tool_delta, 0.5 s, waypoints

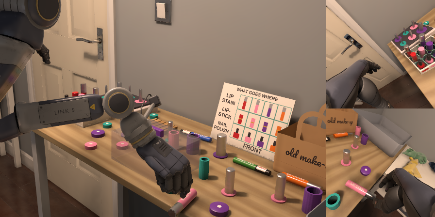R 32 469 780, 8 98 15, 86 0 -50, 18, tips 15 24 125, 15 70 125, 7 44 74, -10 40 66, -21 39 59. L -493 346 1491, 0 100 0, -70 0 -72, 96, tips 15 12 123, 21 -106 124, 4 -106 125, -13 -107 122, -28 -104 102. Base. Camera 539, 1 33 94, 100 -2 0

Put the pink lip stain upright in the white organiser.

R493504550500500500496t500506500i500496500m500500500r500500500l500500500 L500500500
